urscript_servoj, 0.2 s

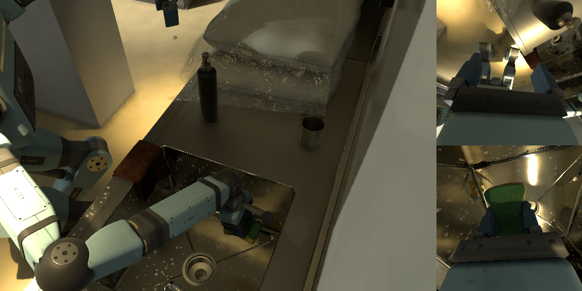R joints 74 69 -90 91 69 -70 72, 608 -569 245, 18 -18 -97, -71 -71 0, 45. L joints 113 7 -91 76 -68 98 -110, 589 -46 622, 0 0 -100, 0 -100 0, 94. Torso joints 173. Camera 400 -1028 1144, 21 63 -75, 94 -35 -4
servoj([1.2873, 1.2004, -1.5765, 1.5845, 1.2068, -1.2158, 1.2639]) # right
rq_move(133) # right
servoj([1.9792, 0.1278, -1.5846, 1.3235, -1.1855, 1.7046, -1.9215]) # left
rq_move(0) # left
set_torso([0.173])

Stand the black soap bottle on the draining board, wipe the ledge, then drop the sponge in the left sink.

servoj([1.2253, 1.1436, -1.6078, 1.5207, 1.1756, -1.1296, 1.2915]) # right
rq_move(141) # right
